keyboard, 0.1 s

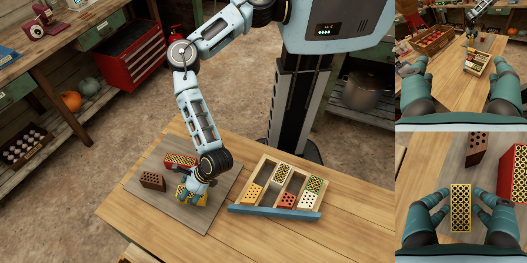R -130 746 377, -50 86 9, 19 0 98, 41, tips 19 -28 131, 19 29 131, -19 29 131, -19 -29 131. L 493 484 300, -93 36 -5, -1 12 99, 112, tips 19 66 131, 19 -66 131, -19 -66 131, -19 66 131. Base. Camera 824, -10 76 64, 99 13 0

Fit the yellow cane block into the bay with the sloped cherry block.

R> x16
